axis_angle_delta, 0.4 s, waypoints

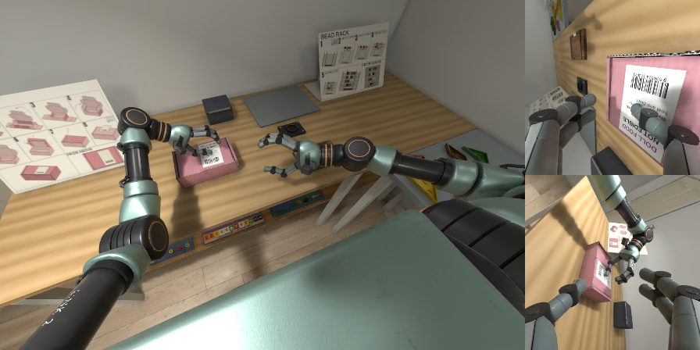R 435 -169 181, 52 83 -23, 36 3 93, 69, tips 0 -44 146, 12 43 147, -12 43 147. L 619 -34 104, -3 -78 -62, 2 62 -78, 45, tips 0 33 146, 12 -29 146, -12 -29 146. Base. Head -22 55. Camera 119 -29 583, 53 -21 -82, -37 -93 0

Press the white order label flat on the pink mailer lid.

right position: 0.0 0.1 0.0; gripper: 7.0; thumb: 0.0 0.0 0.0; index: 0.0 0.1 0.0; middle: 0.0 0.0 0.0
left position: -1.6 6.7 6.5; rotation: -0.99 0.13 -0.11 0.3; gripper: 4.4; thumb: 0.0 -0.2 -0.1; index: 0.0 0.0 0.0; middle: 0.0 0.0 0.0
head: 0.1 0.0
